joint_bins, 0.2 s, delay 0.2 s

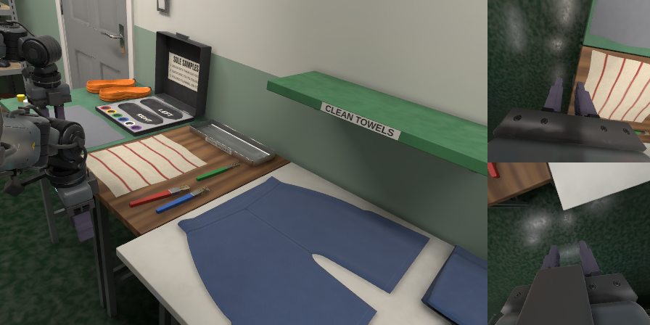R joints -33 32 -50 114 30 -65 36, 101 -151 914, 8 -1 -100, -12 -99 0, 40. L joints -33 2 7 119 -56 -83 -40, 207 227 969, 0 0 -100, 100 -2 0, 26. Torso joints 696. Base. Camera -120 -738 1426, 68 55 -49, 68 -72 12

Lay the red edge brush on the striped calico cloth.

128 128 128 128 128 128 128 108 128 128 128 128 128 128 128 70 128 166 142 128
